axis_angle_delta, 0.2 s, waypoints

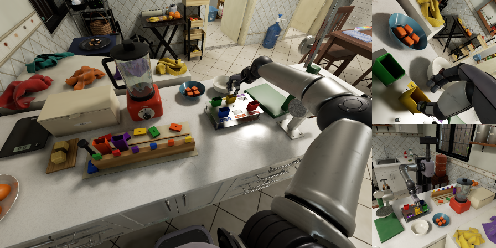R 608 -393 117, 0 0 -100, 100 4 0, 27, tips 13 18 105, 20 58 105, 6 57 106, -8 36 47. Base. Head -16 50. Camera 125 -25 563, 61 -18 -77, -28 -96 0

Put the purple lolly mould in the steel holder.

position: -0.7 3.0 5.4; rotation: 0.09 1.00 -0.01 0.2; gripper: 4.5; thumb: 0.0 -0.8 0.0; index: 0.0 0.9 0.0; middle: 0.0 1.1 0.0; ring: 0.0 -0.2 0.5
base: 0.0 0.0 0.0
